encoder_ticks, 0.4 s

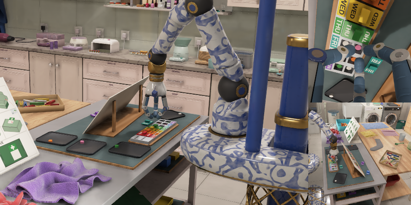R joints -49 23 -63 132 33 43 -28, 384 -33 74, -1 1 -100, 99 -16 -1, 16, tips 0 -17 144, 14 8 144, -13 7 144. Torso joints 483. Base. Camera -315 1576 608, 39 -88 -26, -91 -41 4
1491,2315,1334,3545,2419,2534,1732,16,0,-17,144,14,8,144,-13,7,144,483,0,0,2048

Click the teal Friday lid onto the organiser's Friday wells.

1661,2305,1457,3478,2353,2544,1372,27,0,-22,146,19,11,147,-18,10,147,483,0,0,2048
